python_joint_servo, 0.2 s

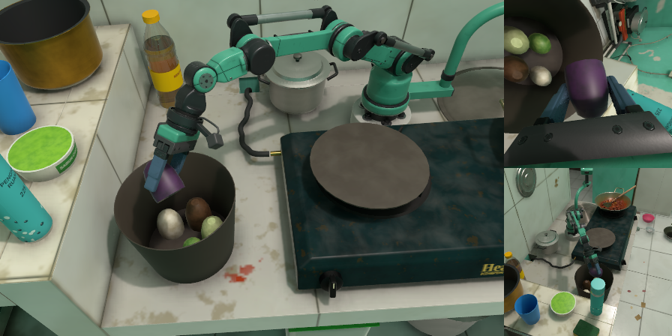R joints 59 59 76 14 51 54, 324 -481 821, 48 -45 -75, 71 -31 64, 50. Camera 736 -322 1309, -65 -2 -76, 4 100 -6
arm.servo_j([1.035, 1.030, 1.324, 0.243, 0.884, 0.939])
arm.gripper.move(0.050)

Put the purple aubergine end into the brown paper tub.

arm.servo_j([1.039, 1.128, 1.387, 0.243, 0.951, 0.932])
arm.gripper.move(0.040)
